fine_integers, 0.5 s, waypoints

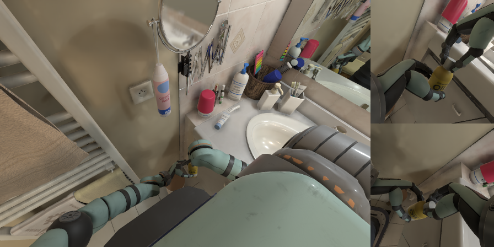R 257 -226 804, -24 9 -97, 87 -42 -26, 12, tips 14 27 104, 20 51 105, 6 52 105. L 249 -213 749, -56 -77 -29, -83 50 25, 44, tips 13 -10 105, 18 -68 106, 4 -65 105. Camera 74 -44 1457, 47 -34 -82, -56 -83 2
25742,-22650,80434,-24758,-15559,2339,1242,1354,2651,10439,2012,5070,10517,587,5237,10523,24865,-21266,74903,10756,-15605,4671,4369,1301,-1032,10478,1760,-6774,10559,362,-6546,10538

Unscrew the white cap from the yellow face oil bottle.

25740,-22656,80444,-24755,-15555,2344,10,1410,4003,10056,1894,4447,10322,534,4478,10227,24385,-22008,74620,10785,-15605,4679,2743,1305,-1824,10479,1758,-5718,10563,364,-5745,10538
